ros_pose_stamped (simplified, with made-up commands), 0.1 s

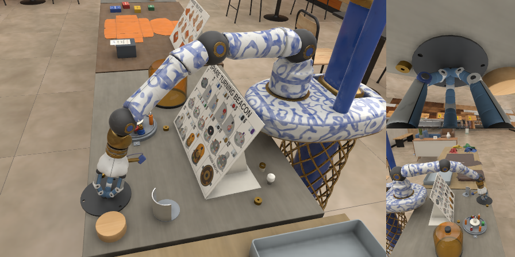R 730 211 16, 29 10 -95, 15 98 15, 0, tips 0 -7 146, 5 3 147, -7 3 147. Base. Camera 635 848 722, -20 -77 -60, -97 23 4
pose: {position: {x: 0.7300, y: 0.2108, z: 0.0164}, orientation: {x: 0.086, y: 0.984, z: 0.064, w: 0.144}}
gripper: {position: 0.0000}
thumb: {thumb_x: 0.0000, thumb_y: -0.0072, thumb_z: 0.1464}
index: {index_x: 0.0047, index_y: 0.0033, index_z: 0.1471}
middle: {middle_x: -0.0066, middle_y: 0.0030, middle_z: 0.1471}
base: {forward: 0.0000, left: 0.0000, turn_left: 0.000}

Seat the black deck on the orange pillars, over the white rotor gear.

pose: {position: {x: 0.7135, y: 0.2065, z: 0.0151}, orientation: {x: 0.086, y: 0.984, z: 0.063, w: 0.141}}
gripper: {position: 0.0027}
thumb: {thumb_x: 0.0000, thumb_y: 0.0048, thumb_z: 0.1404}
index: {index_x: -0.0113, index_y: -0.0067, index_z: 0.1361}
middle: {middle_x: 0.0104, middle_y: -0.0060, middle_z: 0.1361}
